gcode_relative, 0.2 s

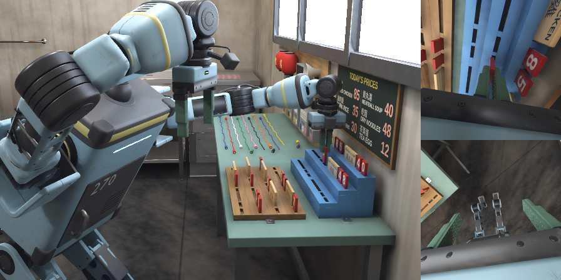R 415 -120 333, 0 0 -100, 0 -100 0, 110. L 579 517 123, 0 -1 -100, 90 43 0, 7. Base. Camera 795 -901 541, -39 88 -27, 91 41 -1

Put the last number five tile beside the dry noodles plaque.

T2 G91 G1 X1.6 Y0.5 Z-0.2 A0.0 B0.0 C0.0 S0.0
